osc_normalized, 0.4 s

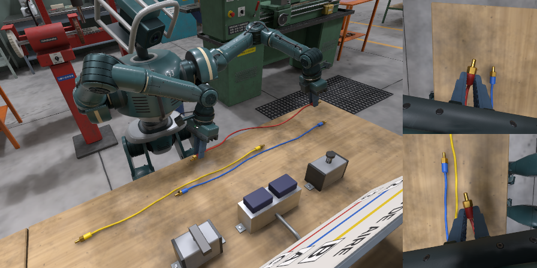R 333 61 78, 8 -25 -97, -96 -29 0, 13. L 280 619 79, 3 25 -97, 99 -11 0, 13. Base. Camera 938 -144 632, -75 28 -59, 41 91 -9

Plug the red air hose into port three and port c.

[0.185, 0.079, 0.177, 0.000, 0.004, 0.441, 1.00, 0.225, -0.331, 0.177, -0.004, -0.006, -0.446, 1.00, 0.000, 0.000, 0.000]
